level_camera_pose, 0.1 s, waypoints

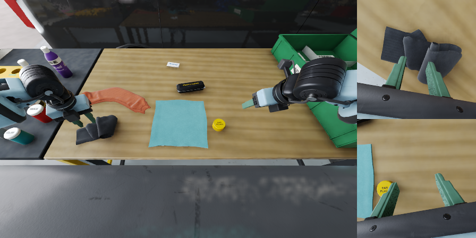R 288 378 304, -6 91 42, 98 -1 17, 65. L -369 441 263, -6 100 2, 90 5 44, 36. Base. Head 0 58. Camera 518, 0 85 53, 100 0 0
R572595326494591542598499517065 L408610316494600502590505544036 B500500500 E500500

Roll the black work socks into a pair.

R572595326493591541599499517065 L413609318479598495588521543036
